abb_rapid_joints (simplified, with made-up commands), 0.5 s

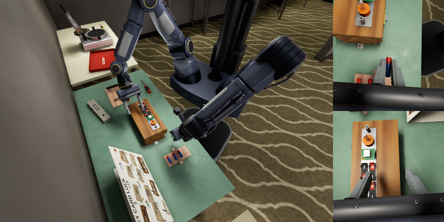R joints -10 33 -36 111 46 43 54, 447 -222 126, 17 47 -87, 93 -36 0, 66. L joints -5 46 5 100 9 45 69, 429 35 108, -21 -46 -86, -91 41 0, 10. Torso joints 436. Base. Camera 805 263 783, -51 -40 -76, -60 80 -1
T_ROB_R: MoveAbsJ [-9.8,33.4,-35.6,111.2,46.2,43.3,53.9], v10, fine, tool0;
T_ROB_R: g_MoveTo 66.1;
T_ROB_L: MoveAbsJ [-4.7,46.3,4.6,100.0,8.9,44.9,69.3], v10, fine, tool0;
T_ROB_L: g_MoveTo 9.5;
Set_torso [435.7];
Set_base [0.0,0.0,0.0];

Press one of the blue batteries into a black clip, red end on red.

T_ROB_R: MoveAbsJ [6.9,42.8,-34.9,89.8,42.0,59.5,45.1], v300, fine, tool0;
T_ROB_L: MoveAbsJ [-20.3,50.0,5.6,96.1,12.0,42.4,82.8], v300, fine, tool0;
T_ROB_L: g_MoveTo 0.4;
Set_base [-0.2,0.1,0.0];
